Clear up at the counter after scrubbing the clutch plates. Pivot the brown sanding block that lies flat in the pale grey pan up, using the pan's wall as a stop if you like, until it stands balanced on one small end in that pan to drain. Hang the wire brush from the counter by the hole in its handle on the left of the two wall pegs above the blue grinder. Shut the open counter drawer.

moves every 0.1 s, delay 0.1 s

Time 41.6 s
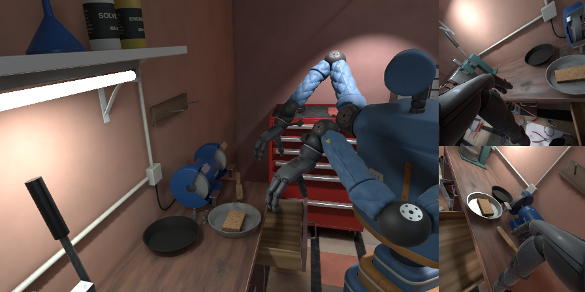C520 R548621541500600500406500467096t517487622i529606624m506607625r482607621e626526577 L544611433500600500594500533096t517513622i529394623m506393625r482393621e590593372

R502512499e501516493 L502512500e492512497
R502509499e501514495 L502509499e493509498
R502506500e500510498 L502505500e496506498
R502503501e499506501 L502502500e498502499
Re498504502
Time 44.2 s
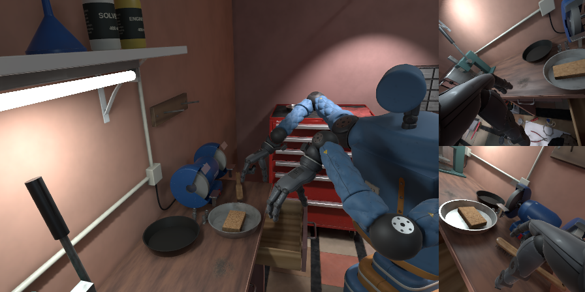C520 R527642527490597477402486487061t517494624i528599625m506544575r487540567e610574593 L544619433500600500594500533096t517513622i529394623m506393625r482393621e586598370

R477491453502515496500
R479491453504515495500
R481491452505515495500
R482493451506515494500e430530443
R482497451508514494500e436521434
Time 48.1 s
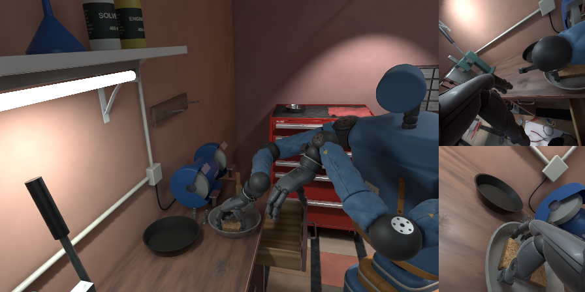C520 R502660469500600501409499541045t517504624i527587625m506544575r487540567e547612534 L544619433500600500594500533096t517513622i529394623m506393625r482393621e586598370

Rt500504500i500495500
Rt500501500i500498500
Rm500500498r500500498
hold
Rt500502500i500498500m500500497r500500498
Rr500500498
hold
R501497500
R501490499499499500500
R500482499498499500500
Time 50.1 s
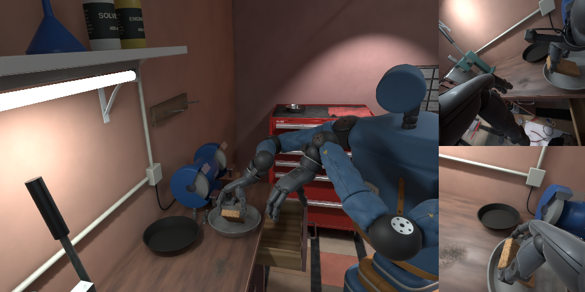C520 R502642467487589457408506539042t517505624i527585625m506544572r487540564e554611553 L544619433500600500594500533096t517513622i529394623m506393625r482393621e586598370

R506495512484500505500
R506495514484500505500
R506497516484500505500
R505498516483500505500
R505499516483500505500
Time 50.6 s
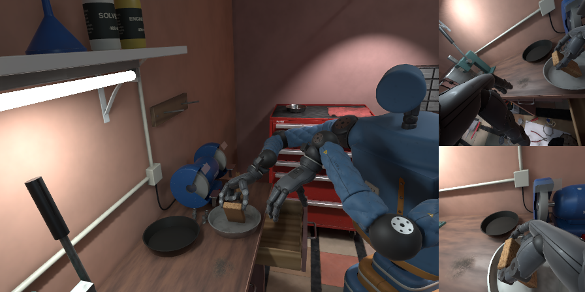C520 R504639474480570431407509536042t517505624i527585625m506544572r487540564e567610569 L544619433500600500594500533096t517513622i529394623m506393625r482393621e586598370

R506500516484500505500
R506502515485500505500
R506503513486500504500
R505503510489500503500
R503502506492500502500
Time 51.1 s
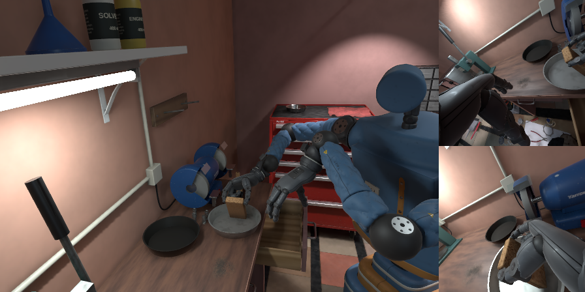C520 R506640482475544414406511533042t517505624i527585625m506544572r487540564e580606581 L544619433500600500594500533096t517513622i529394623m506393625r482393621e586598370

R502500503
hold
hold
hold
hold
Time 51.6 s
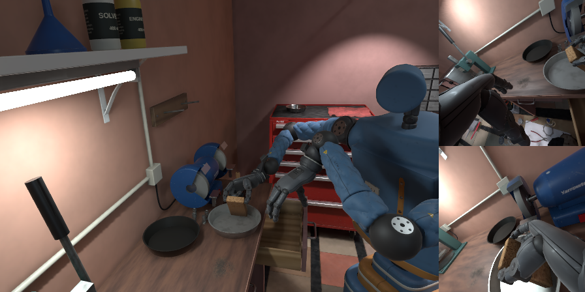C520 R507640483474538411406512532042t517505624i527585625m506544572r487540564e583606582 L544619433500600500594500533096t517513622i529394623m506393625r482393621e586598370

hold
hold
R502498499
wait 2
R501499499
R501499498
R499500494498500501500
R498501490497500502500
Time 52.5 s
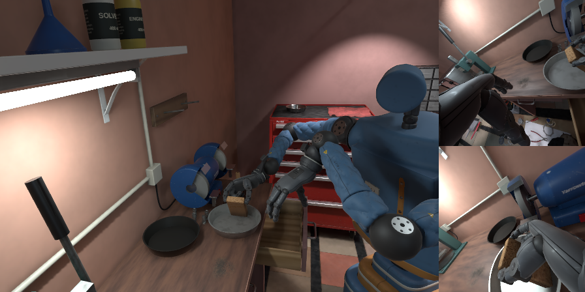C520 R507640483474538411406512533042t517505624i527585625m506544572r487540564e582606582 L544619433500600500594500533096t517513622i529394623m506393625r482393621e586598370

R499502493497500501500
R501501499497500501500
R504499507e507502503
R506497513e510496507
R507497516e511492509
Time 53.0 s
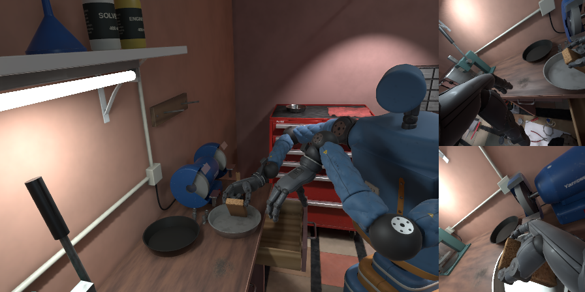C520 R506641482473532409406512532042t517505624i527585625m506544572r487540564e583610581 L544619433500600500594500533096t517513622i529394623m506393625r482393621e586598370

R506498517e511491508
R505499515e510492507
R505499513e508494505
R504500508e505498503
hold
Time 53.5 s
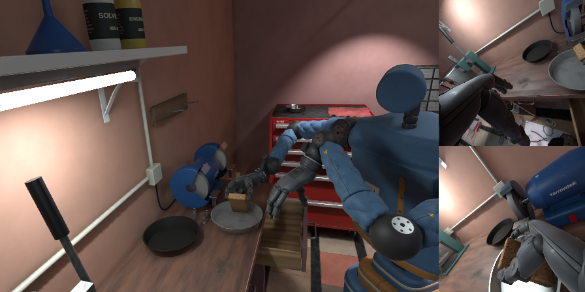C520 R509641490473532409406512532042t517505624i527584625m506544572r487540564e590605586 L544619433500600500594500533096t517513622i529394623m506393625r482393621e586598370

hold
hold
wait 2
R502498501
hold
hold
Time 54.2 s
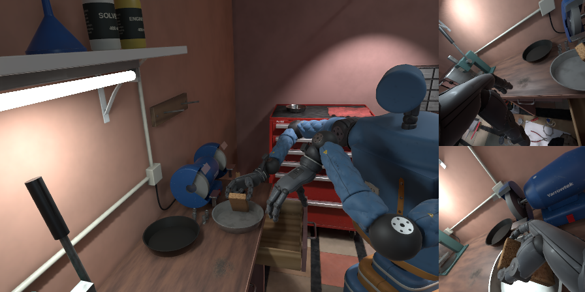C520 R509641491473532409406512532042t517505624i527584625m506544572r487540564e590604586 L544619433500600500594500533096t517513622i529394623m506393625r482393621e586598370

hold
R501497499
R500495497
R500494496e499506498
R501494496e500507498
Re500505499
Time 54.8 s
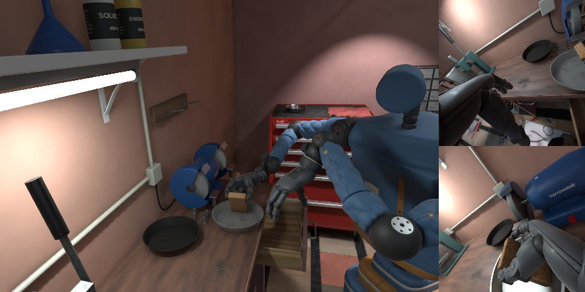C520 R509640490473532409406512532042t517505624i527584625m506544572r487540564e589605586 L544619433500600500594500533096t517513622i529394623m506393625r482393621e586598370

R502497499
hold
R501498500
hold
R501499500499500500500
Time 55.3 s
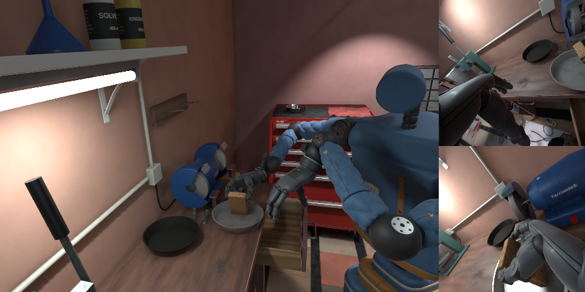C520 R509639489473532409406512532042t517505624i527584625m506544572r487540564e589606585 L544619433500600500594500533096t517513622i529394623m506393625r482393621e586598370

R501498498496500501500
R501497496493500502500e507522496
R501497496492500503500e510529494
R501498497492500503500e510527494
hold
